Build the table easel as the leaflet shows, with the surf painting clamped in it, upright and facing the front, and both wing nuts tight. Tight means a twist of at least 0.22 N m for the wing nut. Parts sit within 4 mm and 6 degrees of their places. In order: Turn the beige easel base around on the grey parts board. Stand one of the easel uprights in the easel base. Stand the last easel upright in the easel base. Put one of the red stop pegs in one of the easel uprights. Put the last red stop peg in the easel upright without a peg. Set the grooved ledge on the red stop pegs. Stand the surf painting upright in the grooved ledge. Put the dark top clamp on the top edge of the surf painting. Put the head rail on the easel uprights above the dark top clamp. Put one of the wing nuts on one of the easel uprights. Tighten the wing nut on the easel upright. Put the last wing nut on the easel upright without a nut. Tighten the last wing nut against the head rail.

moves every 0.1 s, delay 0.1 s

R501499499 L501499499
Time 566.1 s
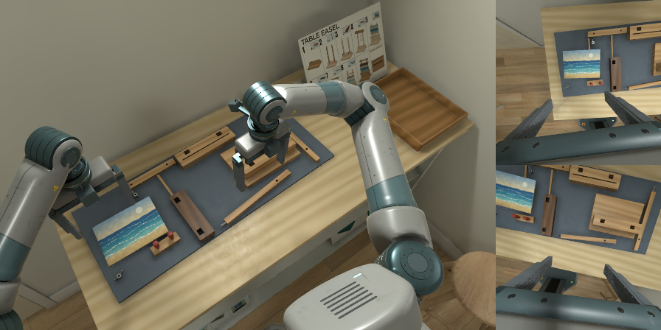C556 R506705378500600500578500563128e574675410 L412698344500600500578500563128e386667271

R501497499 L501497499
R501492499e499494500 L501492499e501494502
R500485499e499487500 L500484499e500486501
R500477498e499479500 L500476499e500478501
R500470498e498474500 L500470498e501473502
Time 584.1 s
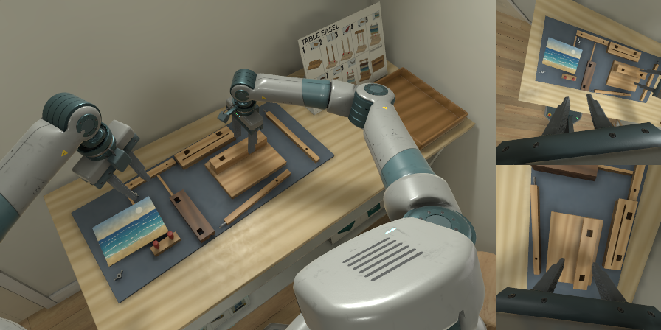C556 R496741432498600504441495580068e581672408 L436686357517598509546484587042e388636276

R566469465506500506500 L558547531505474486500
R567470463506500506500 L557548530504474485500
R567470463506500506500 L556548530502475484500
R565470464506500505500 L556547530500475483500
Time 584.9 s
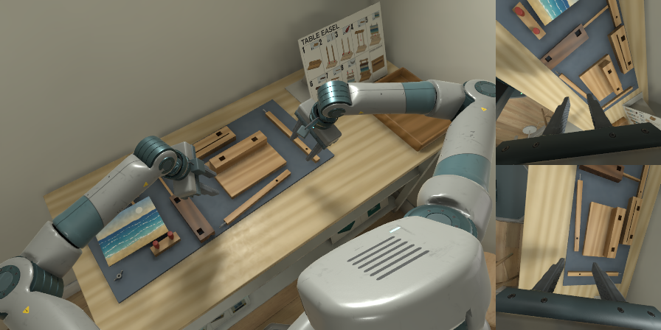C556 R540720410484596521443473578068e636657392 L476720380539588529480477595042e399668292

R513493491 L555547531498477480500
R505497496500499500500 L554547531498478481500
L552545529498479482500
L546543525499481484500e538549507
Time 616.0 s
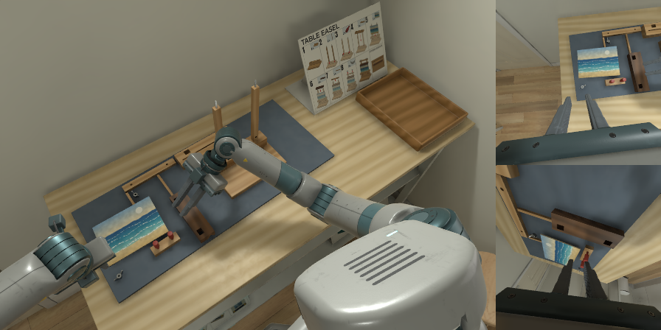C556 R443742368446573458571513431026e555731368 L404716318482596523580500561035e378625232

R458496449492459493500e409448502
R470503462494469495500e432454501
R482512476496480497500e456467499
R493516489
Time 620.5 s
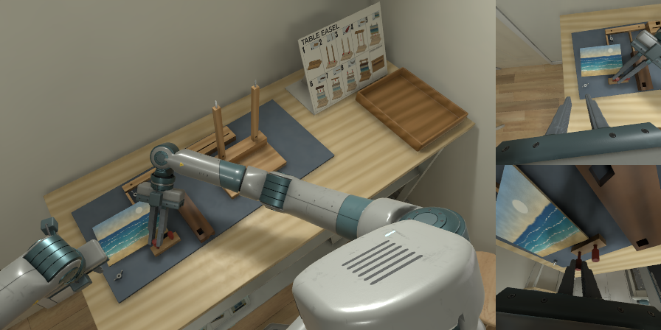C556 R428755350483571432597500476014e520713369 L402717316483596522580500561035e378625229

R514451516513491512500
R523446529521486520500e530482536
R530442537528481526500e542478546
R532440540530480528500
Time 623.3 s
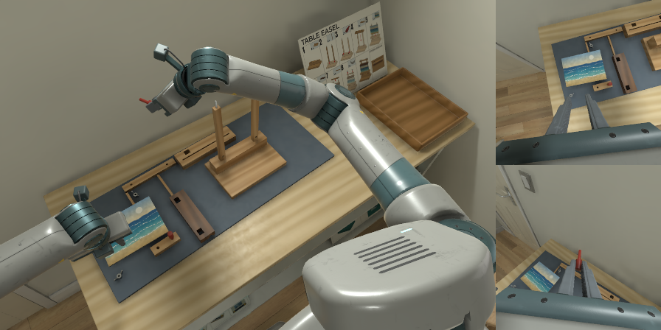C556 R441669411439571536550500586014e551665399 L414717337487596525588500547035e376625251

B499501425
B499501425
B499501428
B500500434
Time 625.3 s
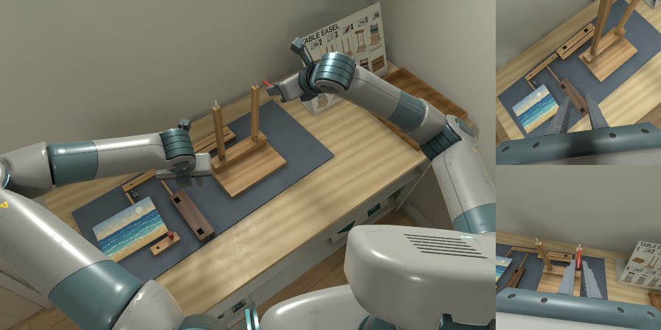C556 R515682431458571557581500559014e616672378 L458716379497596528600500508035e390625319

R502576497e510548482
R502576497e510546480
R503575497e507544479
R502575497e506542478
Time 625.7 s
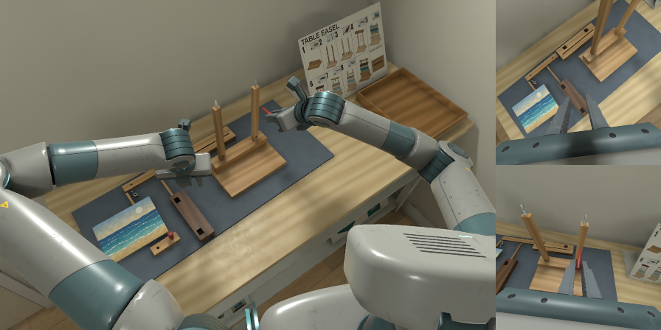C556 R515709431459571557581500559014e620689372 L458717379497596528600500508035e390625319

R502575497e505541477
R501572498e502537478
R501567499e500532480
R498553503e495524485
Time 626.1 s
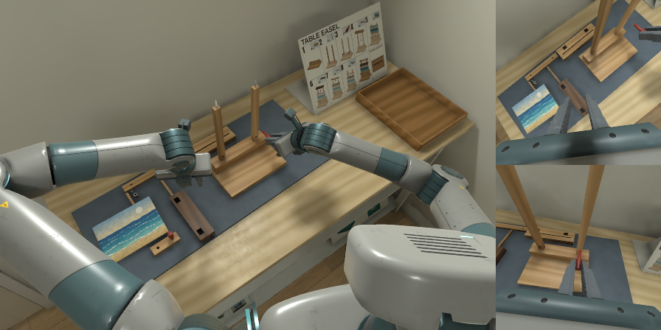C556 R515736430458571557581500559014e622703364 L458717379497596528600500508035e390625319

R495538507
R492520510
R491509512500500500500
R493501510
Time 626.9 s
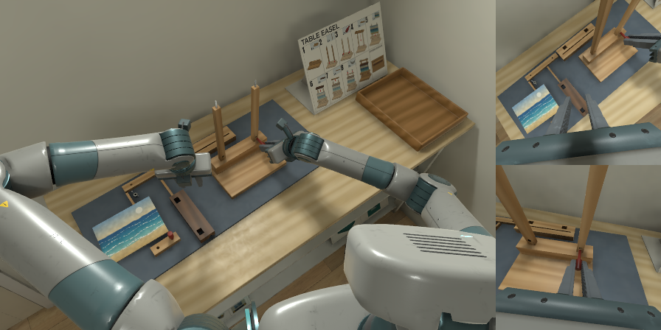C556 R511749436458571557581500559014e617709361 L458717379497596528600500508035e390625319

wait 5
R502498499499500499500
R501497500
R500497501499501499500
R499498501
R499499502
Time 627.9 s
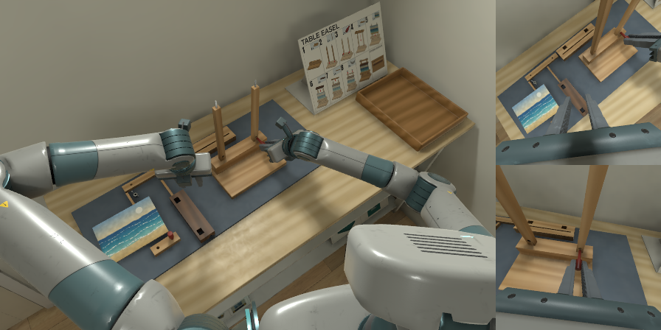C556 R511749436459572556581500559014e616708362 L458717379497596528600500508035e390625319

R498499503
R498499504
R497498504
R501499499
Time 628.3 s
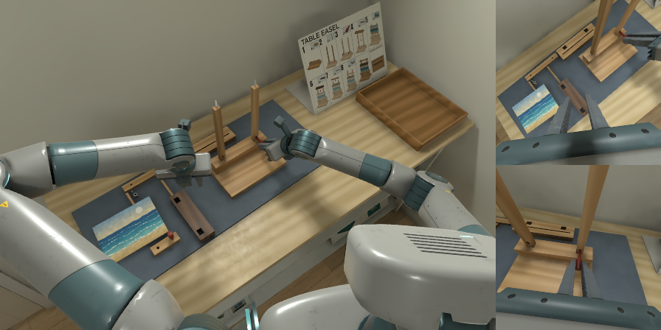C556 R510749437460572556581500559014e614708363 L458717379497596528600500508035e390625319

hold
hold
hold
hold
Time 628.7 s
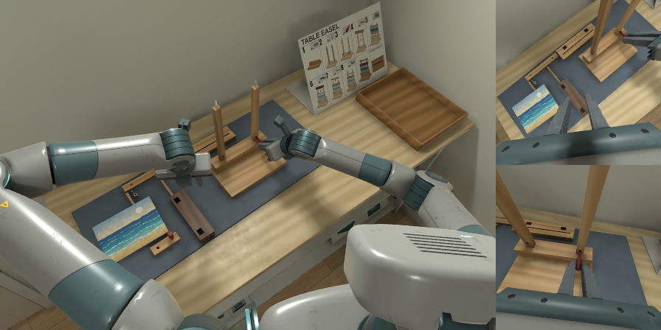C556 R510749437460572557581499559014e614708363 L458717379497596528600500508035e390625319

hold
hold
R501499500
hold
R500499501
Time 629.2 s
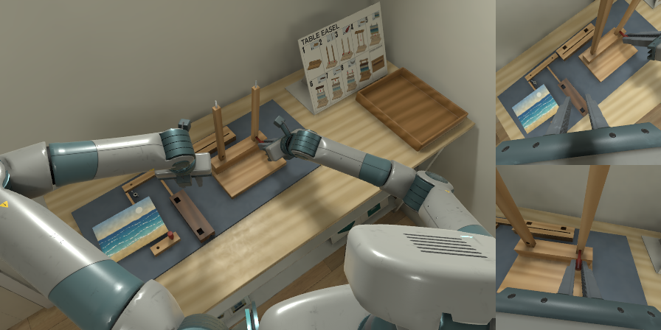C556 R510749437460572556581499559014e614708363 L458717379497596528600500508035e390625319

R499499502
R498499504
R497499504
R497499505
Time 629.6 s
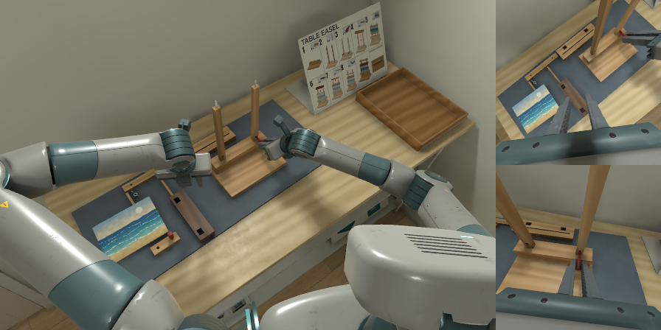C556 R510749438460572556581499559014e614707363 L458717379497596528600500508035e390625319

R497499504
R498499505
R498499504500499500500
R497499505
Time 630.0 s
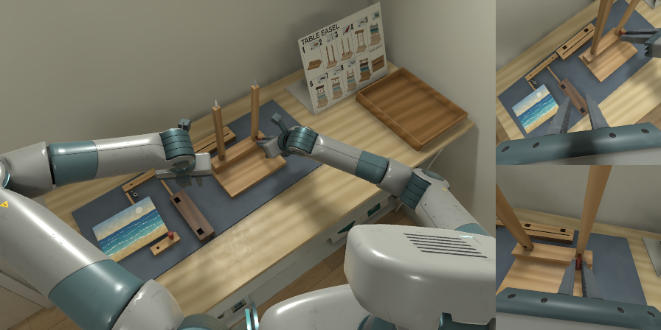C556 R508749440460572556581500559014e612706364 L458717379497596528600500508035e390625319

R497499504
R497499504
R498499503
R499499503
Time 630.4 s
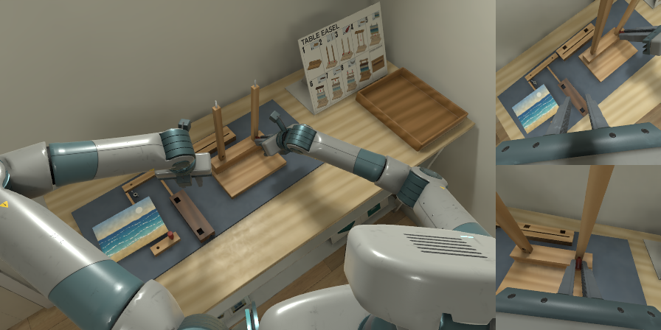C556 R507749442459572556580499559014e610706365 L458717379497596528600500508035e390625319

hold
R500499500
hold
hold
R501499499500500500514
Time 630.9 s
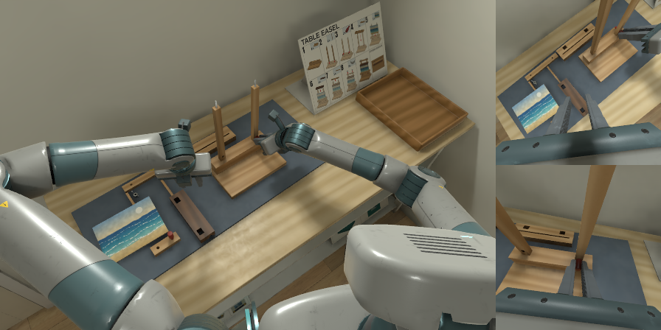C556 R507749443459572556580499559014e609705365 L458717379497596528600500508035e390625319

R501499499500500500512
hold
hold
hold
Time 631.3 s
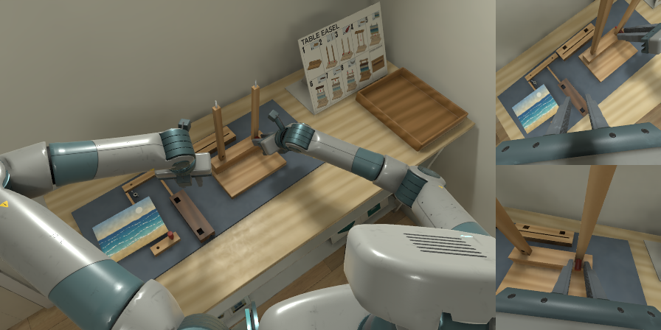C556 R507749443459572556581499559026e609705365 L458717379497596528600500508035e390625319

hold
R503494496 L491500490494495494500
R507489492 L480500481487489487500
R514480485 L468500471478482481500
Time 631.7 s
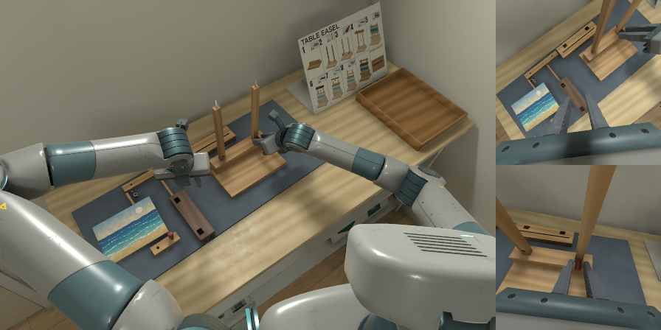C556 R507748442459572556581500559026e609705365 L456717377500597524599497511035e390625318

R520474478 L463501465473479478500
R534473475 L466510466468477479500
R546476474e547496490 L473521470466477481500
R559481474e557496484 L483535476463478484500
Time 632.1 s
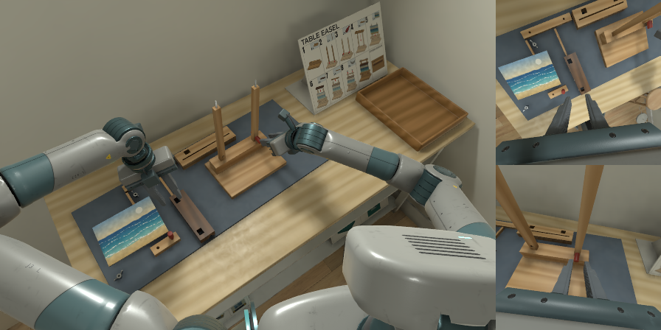C556 R515740435460572556581499559026e618703365 L444719366523597494590481540035e381632303

R565484473e562494480 L489543480462479486500
R568485473e565490477 L493548484463480488500
R567486473e564487474 L494546486468482489500
R560486475 L496541490477487493500
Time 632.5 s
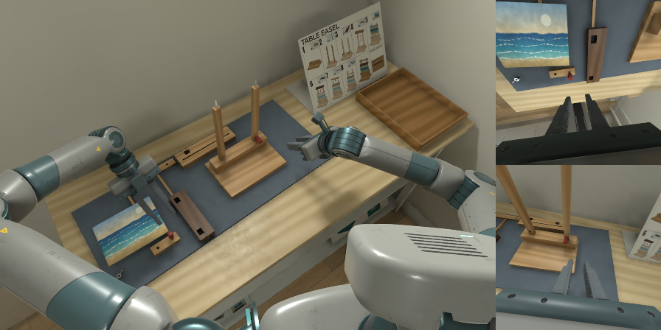C556 R537734426459572556581499559026e640701358 L439734360545581462573492568035e383642311

R551488479 L498534493487493496500
R538492484 L500525497
R526495490 L501517498499499500500
R514497494
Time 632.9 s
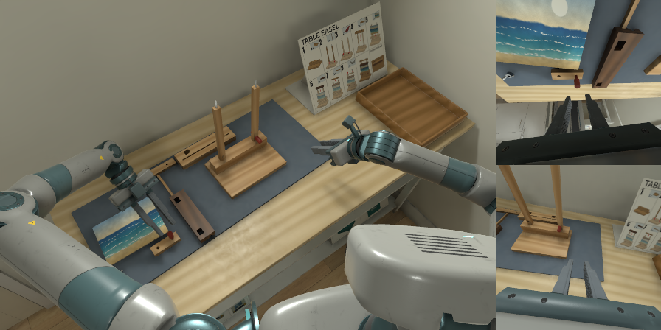C556 R554730419459572556581499559026e658696349 L438746358553570453566500575035e387652318

L500503499
hold
R500499499
L501499499
hold
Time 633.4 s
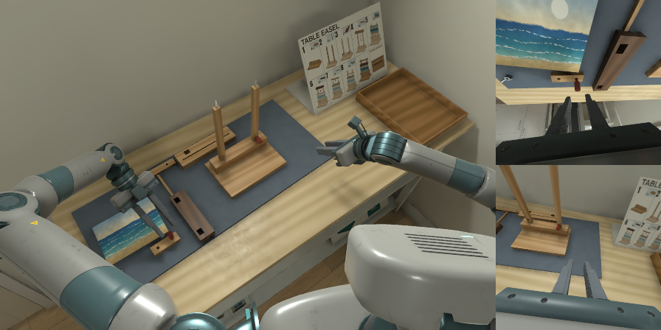C556 R556730419459572556581499559026e661695348 L438748358553571454566500575035e387654318

hold
L502499500
L503499500
hold
hold
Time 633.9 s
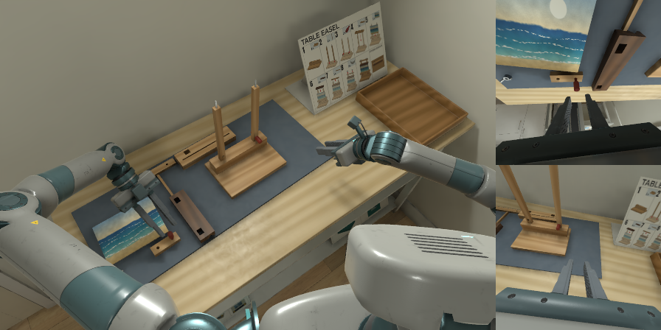C556 R556730419459572556581499559026e661695348 L439748358553571454566500575035e388654319

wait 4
L500504499e504503507
L499510499e505506508
L500516499e506509508
L500518499500500499500e506511507
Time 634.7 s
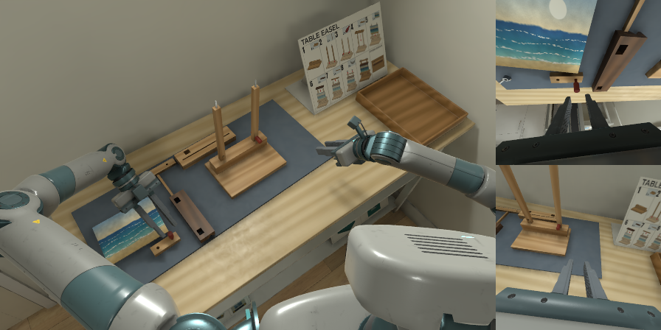C556 R556730419459572556581499559026e661695348 L439749358553571453566500575035e388654319

L501517498
L501514498
L501510499
L500506500
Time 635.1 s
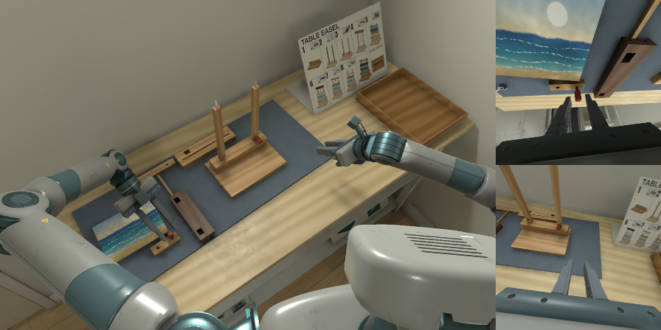C556 R556730419459572556581499559026e661695348 L439756358554570453566500575035e390658321

L500503499
hold
hold
L501499499500500500465
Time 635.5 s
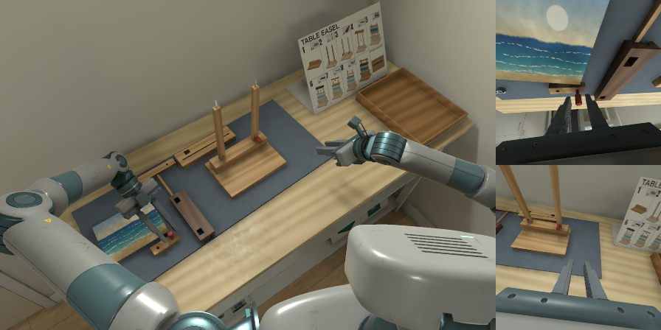C556 R556730419459572556581499559026e661695348 L438758358554570453566500575035e390659322

hold
hold
hold
hold
hold
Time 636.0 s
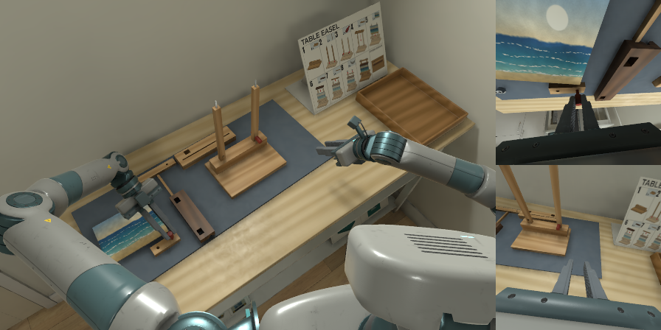C556 R556730419459572556581499559026e661695348 L438758358554570453566500575015e390659322

L501496499
L501493499
L500486499
L501480500500500501500
L505470503503500503500
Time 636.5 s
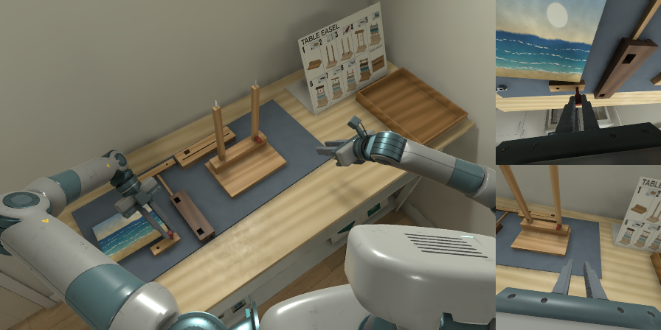C556 R556730419459572556581499559026e661695348 L438755358554570453566500575015e390658321

L512465509507501506500e495472495
L525468522516502513500e498467499
L538476536525503520500e503468505
L547481546532504525500
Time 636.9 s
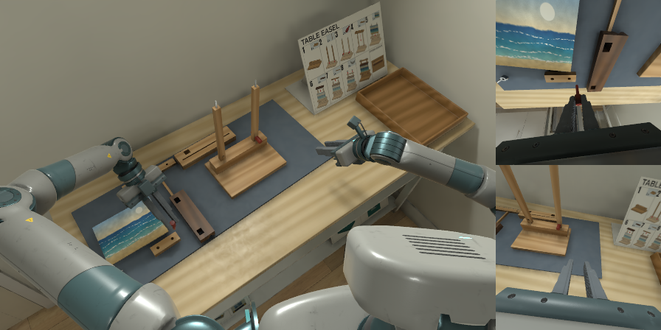C556 R556730419459572556581499559026e661695348 L443745363545581462567498574015e387649319

L550484551536504527500
L550489552536504528500
L550495551535504529500
L549505550533504530500e570485568
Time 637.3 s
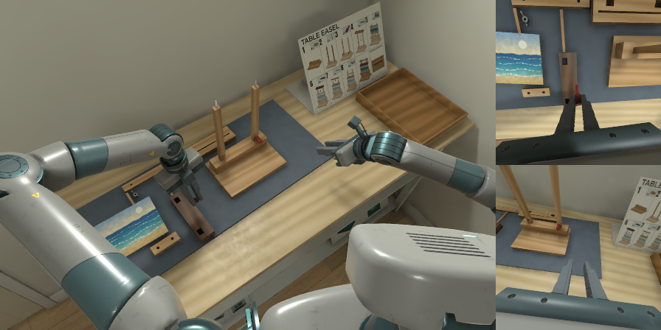C556 R556730419459572556581499559026e661695347 L460740380512599498573492568015e394636327

L548513550533504531500e579510570
L547518551532504531500e586539567
L546518550532504530500e587557558
Re498499501 L537515544527503526500e575560542
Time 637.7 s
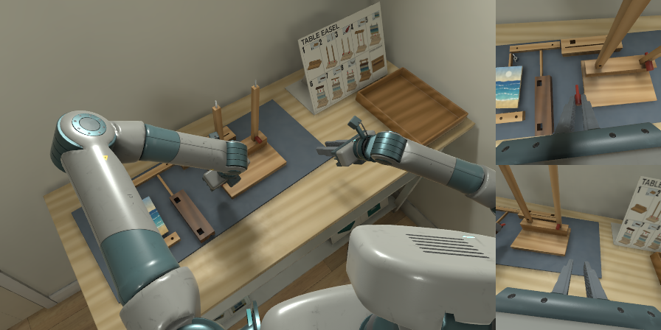C556 R557730419459572556581499559026e661695348 L477745398477591535579496561015e420636351

L525511537522502520500
L508506528514501513500
L496502522
L490501514503500503500
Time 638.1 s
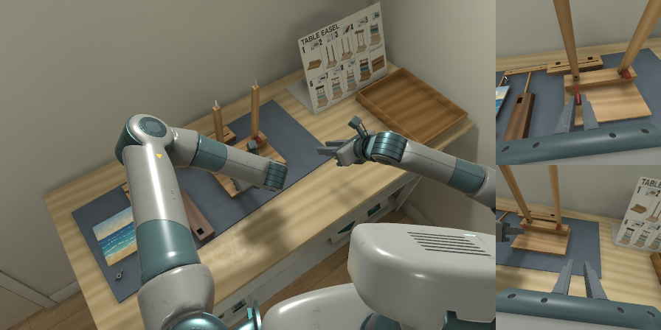C556 R557730419459572556581500559026e661695348 L486749412459572556581500559015e443652363

L491500509
L494500504
hold
hold
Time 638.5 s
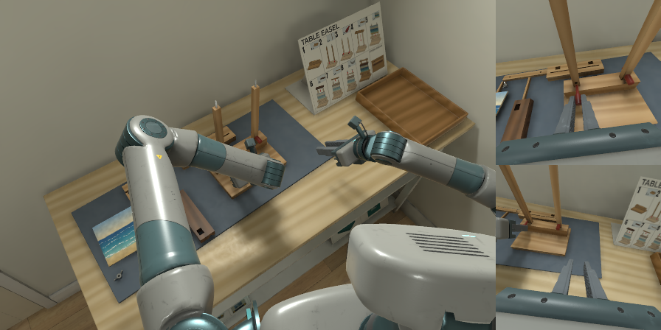C556 R557730419459572556581500559026e661695348 L484749415459571557581500559015e443653363

hold
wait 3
L498499498
hold
hold
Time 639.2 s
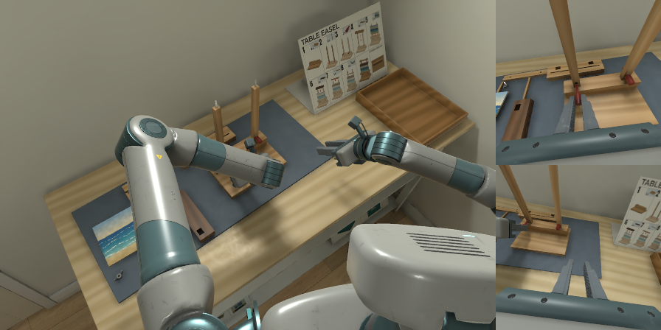C556 R557730419459572556581500559026e661695348 L483749415458571557581500559015e443653363

hold
L499500499
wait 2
L499499500
L499498501
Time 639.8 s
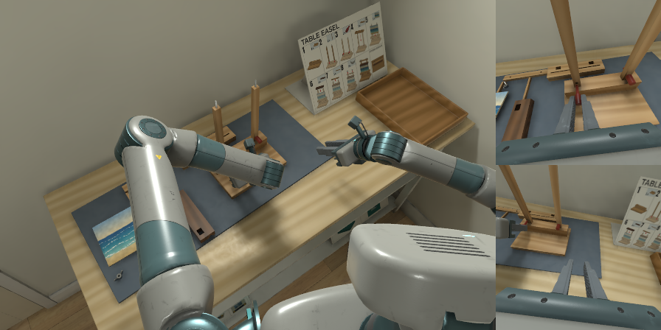C556 R557730419459572556581500559026e661695348 L483749415458571557581500559015e442653363

L499498502
L498498502
L498498502
L497498503
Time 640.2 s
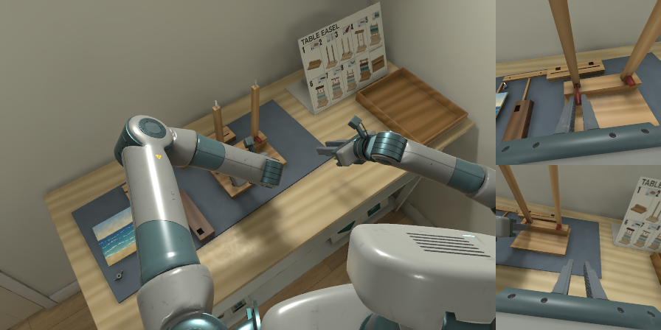C556 R557730419459572556581500559026e661695348 L483749416458571557581500559015e442653363

L497499503
L496499504
L496499504
L495499504
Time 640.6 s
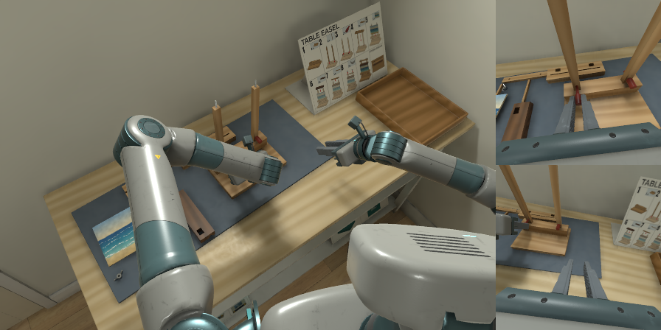C556 R557730419459572556581500559026e661695348 L482749417458571557581500559015e442653363

L495499504
L495499504
L496499504
L496499505
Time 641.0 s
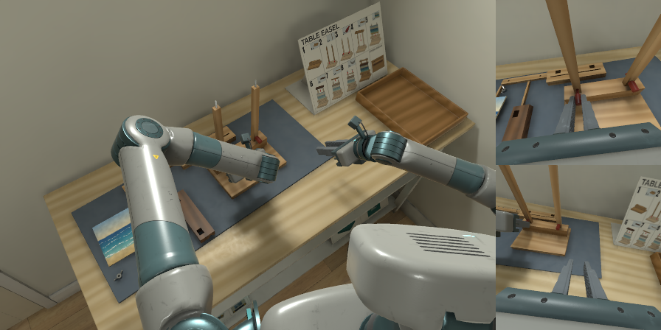C556 R557730419459572556581500559026e661695348 L480749419458571557581500559015e441652362

L496499505
L495499505
L495499504
L496500503
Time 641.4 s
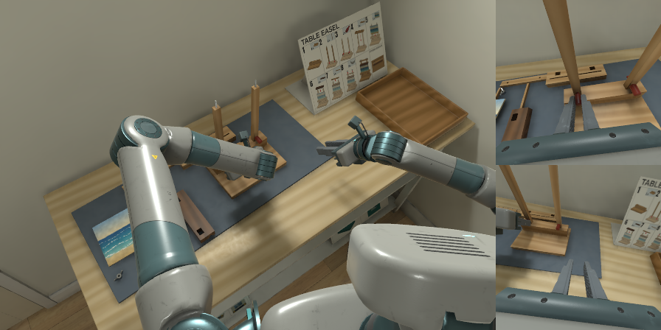C556 R557730419459572556581500559026e661695348 L479749421458571557581500559015e440652362

L497500502
L498500502
L498500501
L499499499
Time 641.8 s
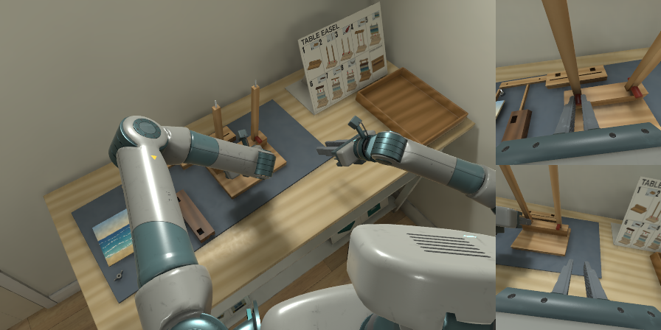C556 R557730419459572556581499559026e661695348 L478749422458571557581500559015e440652362

hold
hold
hold
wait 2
L499499499500500500514
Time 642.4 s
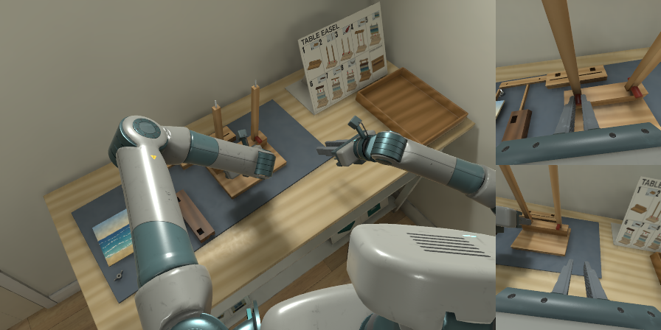C556 R557730419459572556581500559026e661695348 L478749422459571557581500559015e440652362

L499500499500499500512
hold
hold
hold
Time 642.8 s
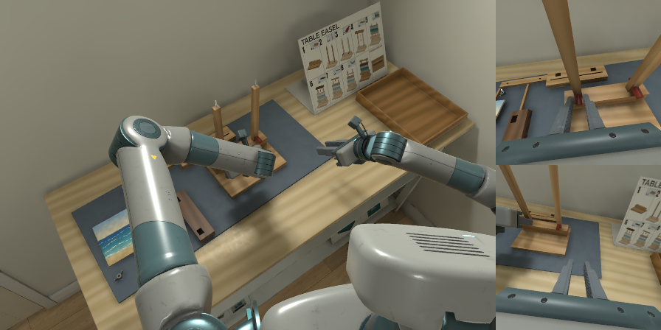C556 R557730419459572556581500559026e661695348 L478749422458571557580500559027e440652362

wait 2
L503494495
L506489490
L509480482501500498500
L507476474502498494540
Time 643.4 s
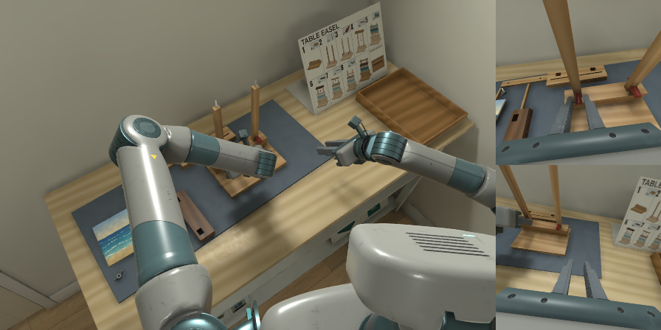C556 R557730419459572556581500559026e661695348 L479748421458571557581500559027e440651362

L495479465504494485540
L481486460506490475540
L467494462508487467516
L460498468508485462500
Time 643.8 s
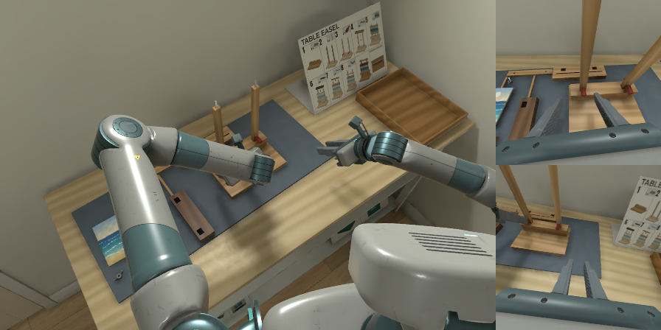C556 R557730419459572556580500559026e661695348 L479741411466574558576485563077e429648357

L456499486505483459500
L456497505502482458500e425509425
L456495525499482457500e443502434
L457493538497482457500e460498448
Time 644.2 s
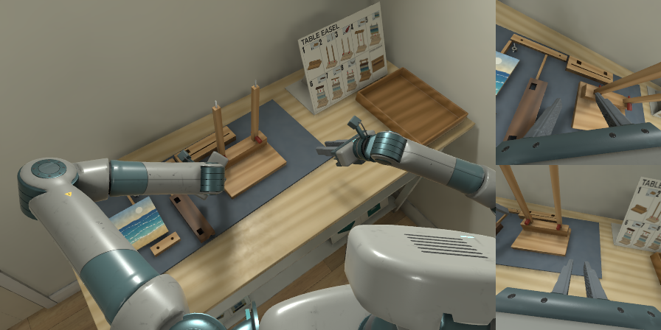C556 R556730418459572556580499559026e661695348 L464740404492581559546451574083e398653333

L460491543497484460500e474498463
L465490542497485464500e486498479
L470491538497487467500e494506490
L478495537496487469500e499520496
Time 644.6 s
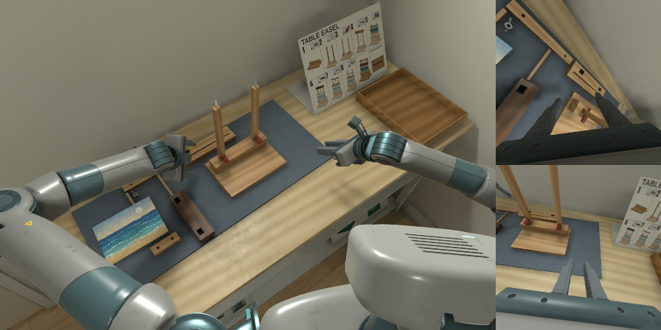C556 R556730419459572556581499559026e661695348 L450738417520580556503442582083e387652318

L486498536495487470500e504536501
L497504535492487469500e512546510
L513511537488487466500e523552520
L527518538485487464500
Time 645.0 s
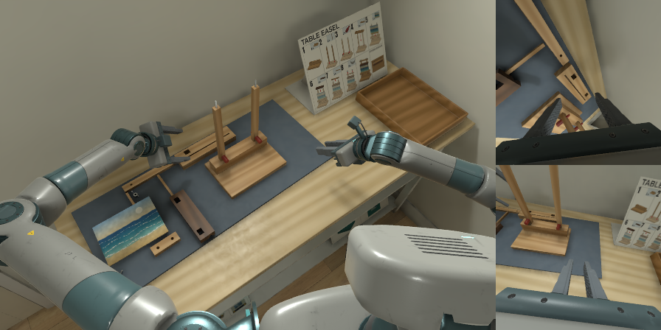C556 R556730419459572556581499559026e661695348 L444738430540573555470454583083e388661318

L537524538484488464500
L538527533485490469500
L529528522489493478500
L518526511494496487500
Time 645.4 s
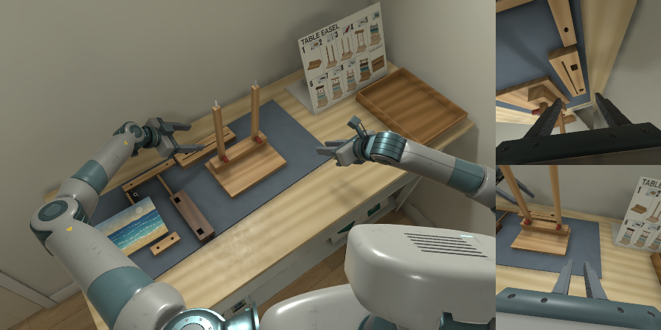C556 R556730419459572556581499559026e661695348 L454746444562562549445489583083e402680330

L508520503
L503513500
L501506499500499500500
hold
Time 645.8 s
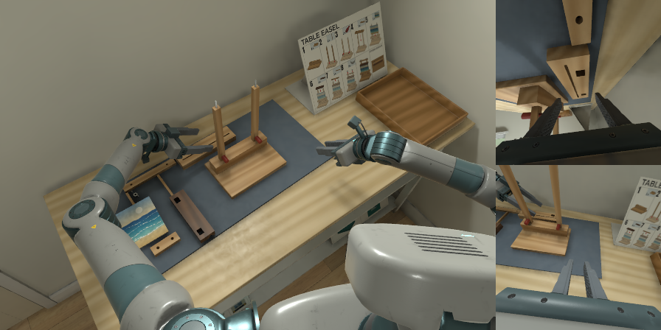C556 R556730419459572556581499559026e661695348 L459754447567557548442500581083e410688334

hold
hold
hold
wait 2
L501498499
